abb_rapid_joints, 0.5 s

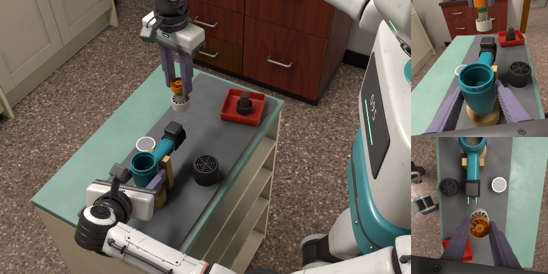R joints 96 41 -83 88 -86 101 -12, 509 -228 995, 0 0 -100, 86 -50 0, 37. L joints 51 4 -27 53 81 -85 104, 563 -54 885, -10 -85 -52, -99 12 0, 59. Torso joints 343. Base. Camera 333 553 1721, 10 -65 -75, -99 -12 -3
T_ROB_R: MoveAbsJ [95.8,41.0,-82.8,87.5,-85.9,101.5,-12.5], vmax, fine, tool0;
T_ROB_R: g_MoveTo 36.6;
T_ROB_L: MoveAbsJ [51.5,3.9,-26.7,52.5,80.6,-85.0,103.9], vmax, fine, tool0;
T_ROB_L: g_MoveTo 59.5;
Set_torso [342.9];
Set_base [0.0,0.0,0.0];

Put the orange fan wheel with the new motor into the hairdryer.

T_ROB_R: MoveAbsJ [98.2,19.4,-82.6,69.5,-86.2,102.3,-7.8], vmax, fine, tool0;
T_ROB_R: g_MoveTo 27.0;
T_ROB_L: MoveAbsJ [51.6,3.9,-26.6,52.2,80.6,-85.3,104.0], vmax, fine, tool0;
T_ROB_L: g_MoveTo 49.4;
Set_base [-0.2,0.0,0.0];
